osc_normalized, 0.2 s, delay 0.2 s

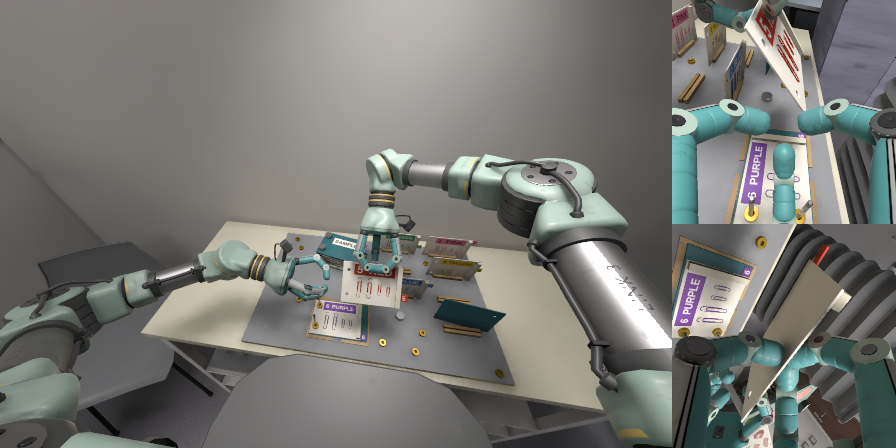R 430 -29 201, -66 -1 -75, -75 0 66, 0, tips 0 -8 132, 6 5 131, -5 5 132. L 407 79 157, -1 -97 -23, -78 -14 61, 25, tips 0 20 133, 17 -10 133, -18 -10 132. Base. Camera 110 15 629, 74 11 -67, 15 -99 0

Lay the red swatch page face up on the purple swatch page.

[0.000, 0.000, 0.000, 0.000, 0.000, 0.000, 0.80, 0.000, 0.000, 0.000, 0.000, 0.000, 0.000, 0.000, 0.000, 0.000, 0.008, -0.004, 0.015, -0.060, 0.004, 0.006, 0.66, 0.000, 0.000, 0.000, 0.000, 0.000, 0.000, 0.000, 0.000, 0.000, 0.000, 0.000, 0.000]
